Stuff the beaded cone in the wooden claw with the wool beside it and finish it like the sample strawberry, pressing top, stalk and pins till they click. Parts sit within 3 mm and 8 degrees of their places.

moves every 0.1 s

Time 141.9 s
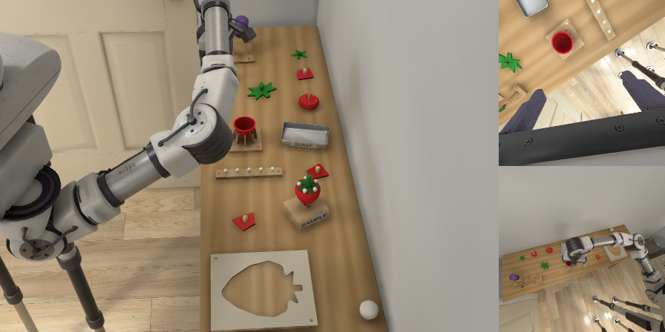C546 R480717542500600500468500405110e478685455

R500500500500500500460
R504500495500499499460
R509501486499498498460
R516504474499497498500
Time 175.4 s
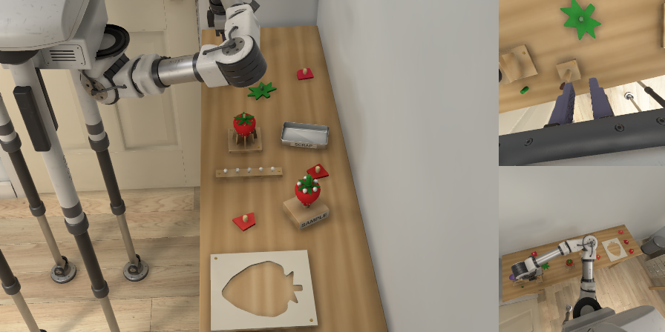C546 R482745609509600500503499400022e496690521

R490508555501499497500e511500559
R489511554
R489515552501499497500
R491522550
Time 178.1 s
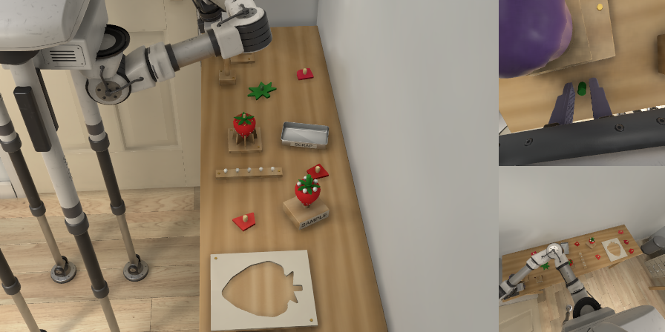C546 R474776648517599501505500400022e499702566

hold
hold
hold
hold
R500493500
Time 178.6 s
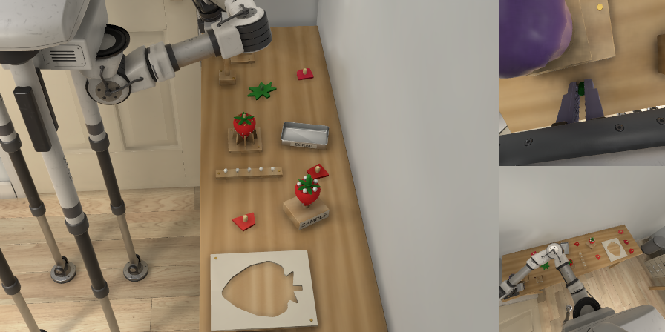C546 R474776648517599501505500400010e499702566

R500484500
R501470497
R502461493
R503455483
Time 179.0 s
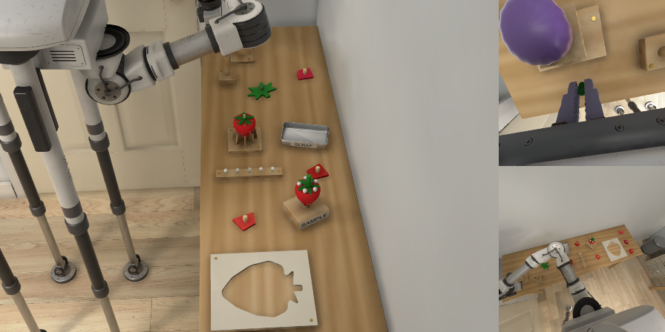C546 R475764646517599501505501400010e498697563

R505455472
R508460461
R510467454
R510475449
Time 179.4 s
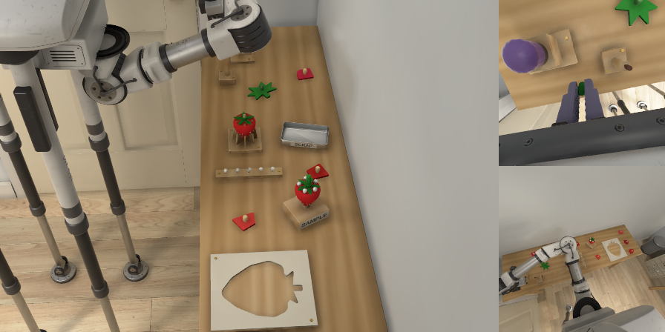C546 R478748630518598502505501400010e498688547

R511481447
R511487445
R512491443
R511494443e488512438
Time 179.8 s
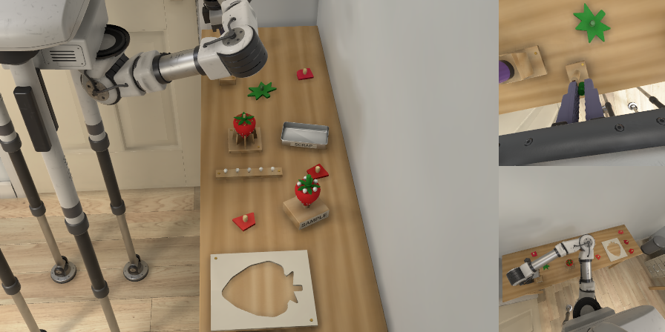C546 R483743608518598501505500400010e495687523

R512496443e484515438
R512499443e479516439
R512502443e473516439
R511504443500500501500
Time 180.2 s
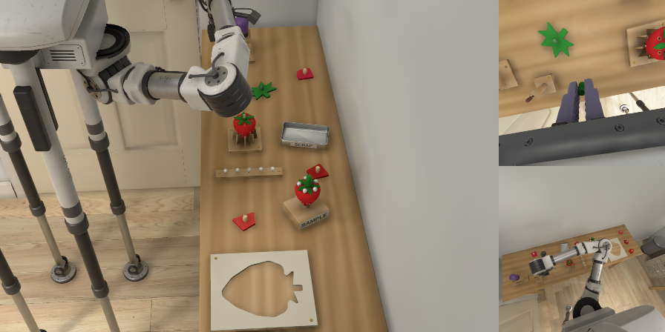C546 R487743585518598501505500400010e486693498

R511505443
R512507443
R512508444
R511510447
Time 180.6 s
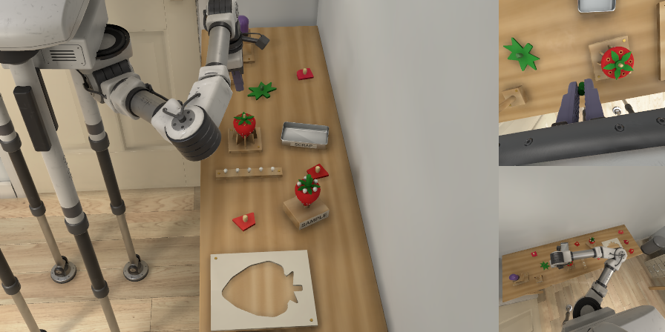C546 R492746562517599501505501400010e470703476

R509512452
R507512463
R505511476
R502506489
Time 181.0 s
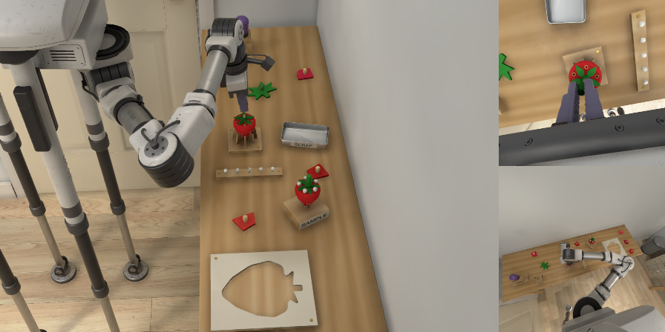C546 R494750549517599501505500400010e457712465

R501503496
hold
R500500500
hold
R500501501
R501503501
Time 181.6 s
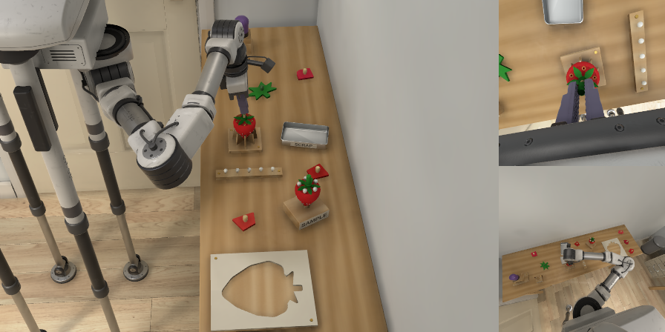C546 R494751548517599501505500400010e456712465

R501505500
R500505500
R500506500
R500506500
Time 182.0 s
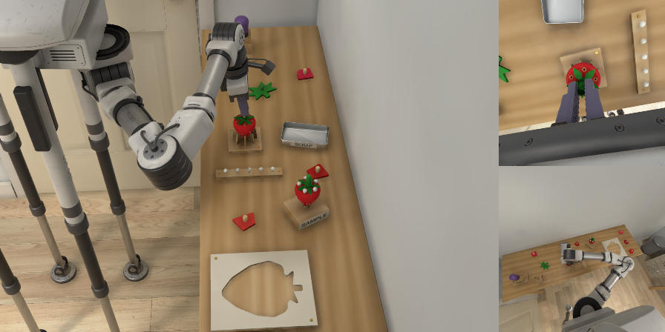C546 R495753549517599501505500400010e456713465

R500506500
R500506500
R500507500
R500509500
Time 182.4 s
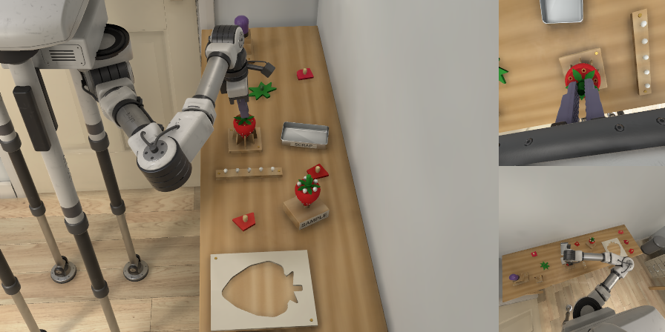C546 R495754548517598501505500400010e456714464

R500509500
hold
hold
R500504500
R500500500500500501510
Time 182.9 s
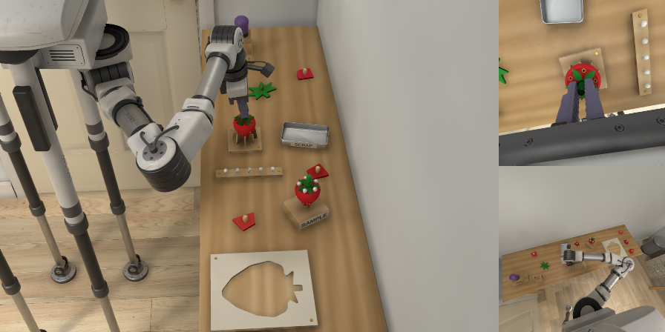C546 R495754548518598501505500400010e456714464

R500499500500500500506
hold
hold
hold
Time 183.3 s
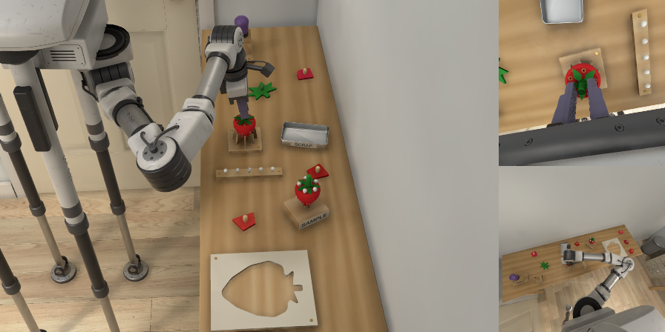C546 R495754548518598501505500400020e456714464

hold
R500499500
R500493500
R500485499500500501500
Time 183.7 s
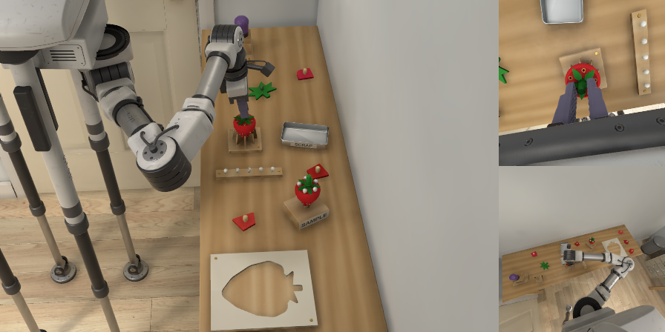C546 R495753548518598501505500400016e456713464

R497477490500503502500e487477496
R493477479500507504500e474473491
R488493465500509505500e460491483
R485515457501509505500
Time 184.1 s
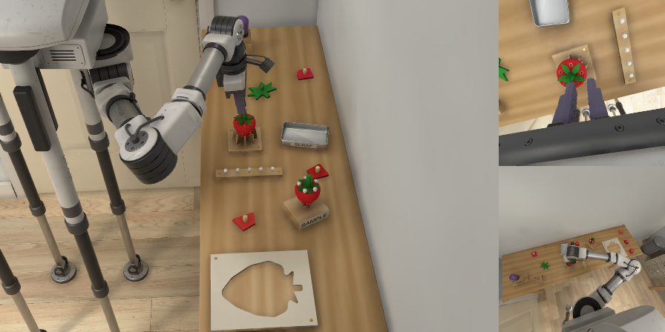C546 R492746541513599499497500400016e447706461

R484533454501509505500
R485539456500509505500
R486541461500509505500
R488540466500509505500
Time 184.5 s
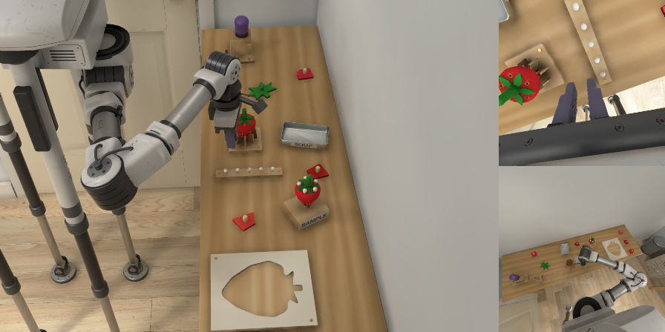C546 R486760523506600499485500401016e427718455

R491533476501509505500
R494524485501508505500
R497513494500505503500
hold
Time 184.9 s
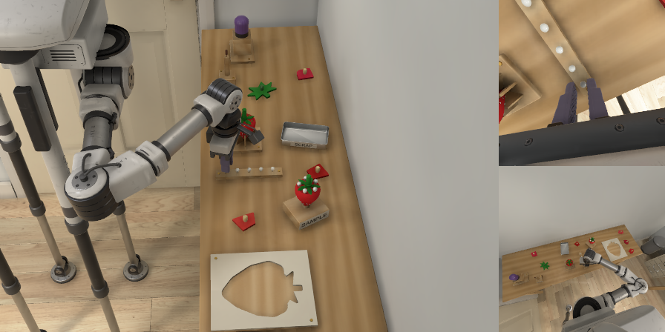C546 R483770516500600501474501403016e419724454

R500500500
hold
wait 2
R500502500
R500505500
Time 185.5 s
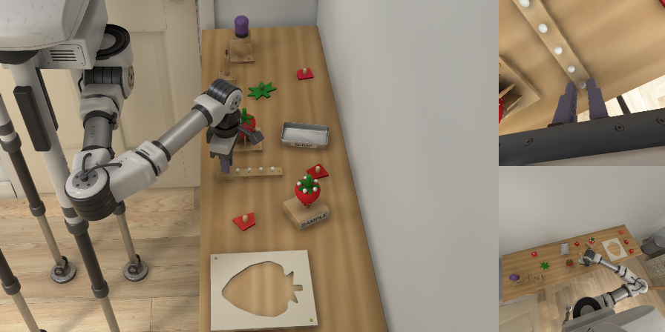C546 R483771516500600500474500403016e419724454

R500508500
R500508500
R500506500
R500503500
